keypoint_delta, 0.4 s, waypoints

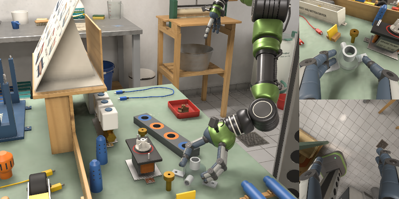R 333 376 1799, -13 99 11, 51 -3 86, 126, tips 0 -75 146, 12 74 147, -12 74 147. L 125 518 745, -62 57 -53, -65 0 76, 63, tips 0 41 146, 12 -39 147, -12 -38 147. Base. Camera 548, 0 39 92, 100 -1 0

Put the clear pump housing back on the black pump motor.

R500500500500500500500500500 L500500500517500483485500520t500491500i500508500m500508500 B500500500
